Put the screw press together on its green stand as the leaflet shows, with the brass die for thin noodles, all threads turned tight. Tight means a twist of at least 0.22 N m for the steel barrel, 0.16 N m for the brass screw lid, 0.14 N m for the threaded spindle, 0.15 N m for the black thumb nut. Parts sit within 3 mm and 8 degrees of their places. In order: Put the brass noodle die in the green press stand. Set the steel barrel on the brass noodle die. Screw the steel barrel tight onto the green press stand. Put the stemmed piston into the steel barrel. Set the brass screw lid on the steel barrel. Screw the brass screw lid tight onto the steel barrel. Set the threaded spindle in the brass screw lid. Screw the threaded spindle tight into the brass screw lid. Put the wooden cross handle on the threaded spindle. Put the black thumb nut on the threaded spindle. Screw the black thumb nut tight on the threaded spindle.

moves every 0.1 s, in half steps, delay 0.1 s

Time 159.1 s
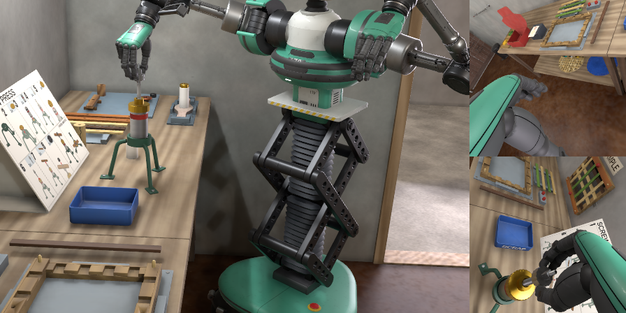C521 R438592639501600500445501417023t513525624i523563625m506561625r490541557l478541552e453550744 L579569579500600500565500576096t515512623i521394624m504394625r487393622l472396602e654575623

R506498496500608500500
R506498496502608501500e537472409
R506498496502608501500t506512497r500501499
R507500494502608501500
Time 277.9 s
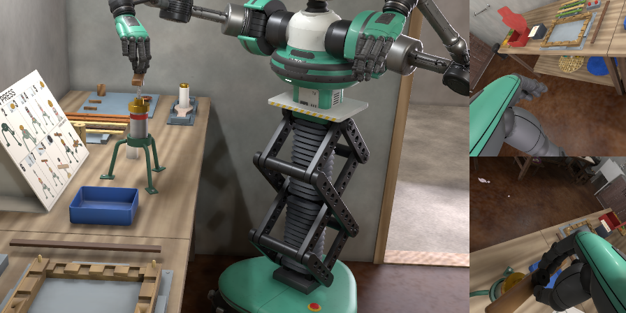C521 R439586638500600500555500416023t515523624i524561626m506562626r490540566l478539560e455556731 L579569579500600500565500576096t515512623i521394624m504394625r487393622l472396602e654575623

Rm500494500
Rt500505499i500496499m500498499
Rt501512498i499492498m500496497r500500498l501500498
Rt501513498r500500497
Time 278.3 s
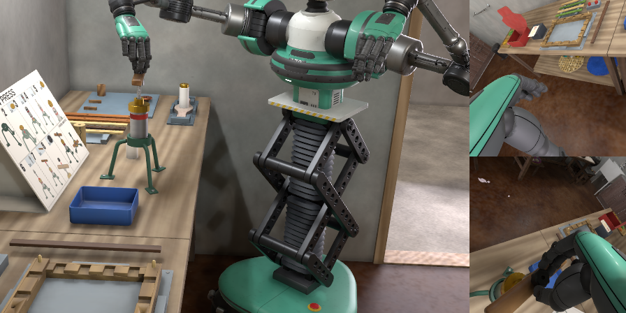C521 R439586638500600500555500416021t515524624i524560625m506558626r490540566l478539560e455556731 L579569578500600500565500576096t515512623i521394624m504394625r487393622l472396602e654575623

Rt501514497m500494497l501500497
R499498502500514500500t501514497i498492498r500500497l501500497
R499498502500532500500r500500497
R499498502500562500500l500500498
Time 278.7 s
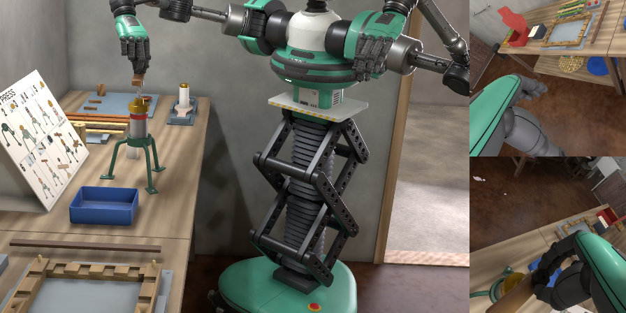C521 R439586638500600500549500413019t514525624i524560626m507558625r490540562l479539556e454556732 L579569578500600500565500576096t515512623i521394624m504394625r487393622l472396602e654575623

R499500502500592500500r500500497l500500498e493474567
R499500502500604500500t503514496m499493496l500500498
R501498503500604500500t504517495i498490496m499492496r500501497l500501498
R502498501500602500500t504519495i498489496m499490495l500501498
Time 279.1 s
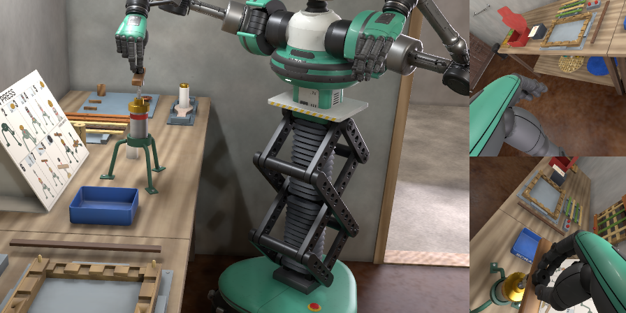C521 R439586638500600501494501400019t513526624i524560626m507559626r490540559l479539554e453551743 L579569579500600500565500576096t515512623i521394624m504394625r487393622l472396602e654575623

R504498502500602500500e518454484
R504498502500606500500r500501499l500501499
R504498500500608500500t505518495l500501499e530456437
R507498499502608501500
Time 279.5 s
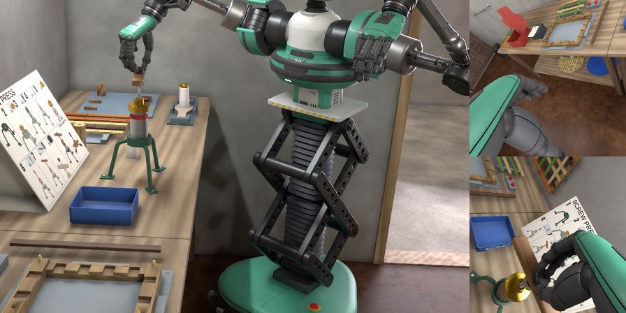C521 R438586639501600500426501433018t513526624i524559626m506559625r490541557l479540552e456543741 L579569579500600500565500576096t515512623i521394624m504394625r487393622l472396602e654575623

R507498499502610501500t506518495r499501499l500501499
R507500499503610499500e549486403
R508500497501608498500
R509500495503608499500
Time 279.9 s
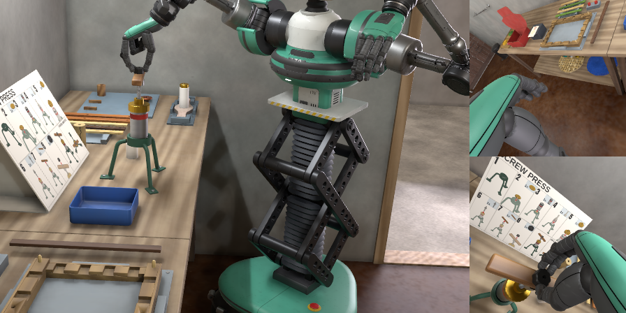C521 R438586639500600499402500518018t513526624i524560626m506559625r490542556l478542551e464537724 L579569579500600500565500576096t515512623i521394624m504394625r487393622l472396602e654575623

R507500494503606499500
R509500495501576498500
R509500495501534498500
R507500494t507517495r500501499
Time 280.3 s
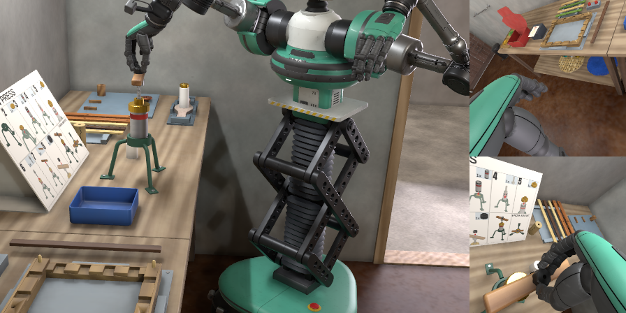C521 R438586639500600500430500571018t513527624i524560626m506560626r490542556l478542551e474543704 L579569579500600500565500576096t515512623i521394624m504394625r487393622l472396602e654575623

hold
Rt508516496
R505500493500496500500t503508498i499494498m500495498
R505500493500490500500t499500500i500499500m499500500r500499500
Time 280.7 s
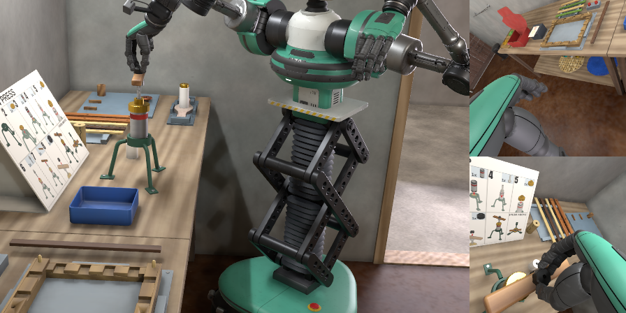C521 R438586639499600500432499573018t513527624i524560626m506560626r490543556l478542551e475544703 L579569579500600500565500576096t515512623i521394624m504394625r487393622l472396602e654575623

R505500493499478497500t499499500i500501500m500501500e492482518
R505500493499462497500t500498500i500501500m500501500
R504500495501436498500t500497500i499501500m501501500
R502500496501412498500t500496500i499502499m501502499
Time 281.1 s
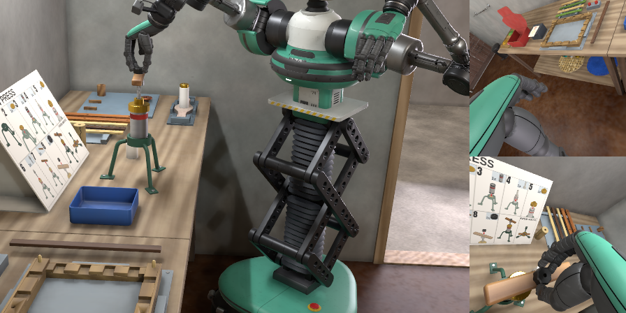C521 R439586639499600500418499557023t513526624i525563627m506563626r490542556l478542551e473540708 L580569579500600500565500576096t515512623i521394624m504394625r487393622l472396602e654575623

R502500496501398498500t501495500i499508499m500508499r500499502l500499501e454480591
R502500496500396500500t502498500i499509498m500509498r500499506l501498505
R501498498500396500500t502501500i500506499m500507499l500498504
R500498500500396500500i500501500m500501500l501498504
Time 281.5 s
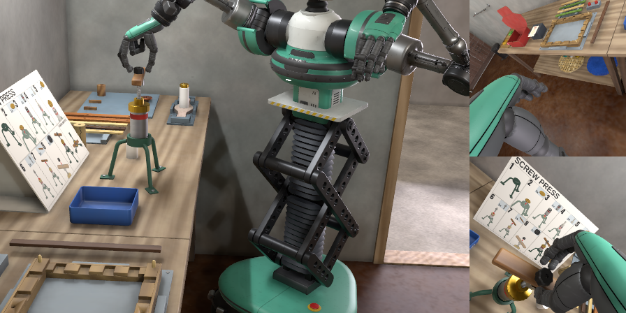C521 R439587638500600500401500486035t514522624i523571625m506571625r490541559l478540554e463537725 L579569578500600500565500576096t515512623i521394624m504394625r487393622l472396602e654575623

R499498502500422500500i500498501m500498501r500500502l501499504e474518565
R499498502498466499500r500500502l501500504
R500498500498492499500r500500502
Rr500500502
